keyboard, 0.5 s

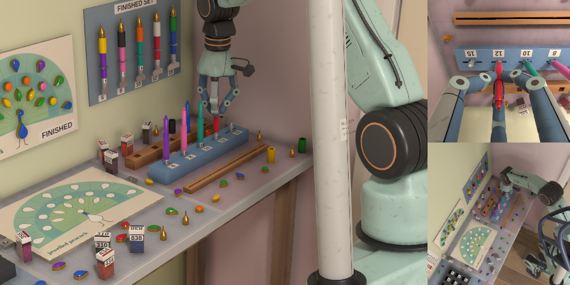R 17 624 1563, 0 100 0, -93 0 -37, 8, tips 0 -12 146, 10 6 146, -10 6 146. Camera 733, 1 41 91, 100 -2 0

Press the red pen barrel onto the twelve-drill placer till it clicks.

> f14 x8 index 0 1 1 middle 0 1 1
